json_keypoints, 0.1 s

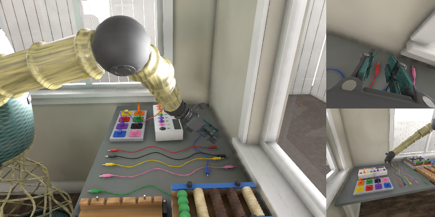R 901 -268 69, 73 -23 -65, -31 -95 0, 36. Camera 391 -962 574, 34 85 -41, 93 -38 -2
{"arm": {"points": [814.0, -239.7, 146.1, 909.8, -241.1, 68.6, 892.7, -294.2, 68.5]}}

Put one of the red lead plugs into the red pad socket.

{"arm": {"points": [813.1, -240.8, 131.0, 909.3, -242.5, 54.1, 892.2, -295.6, 54.1]}}
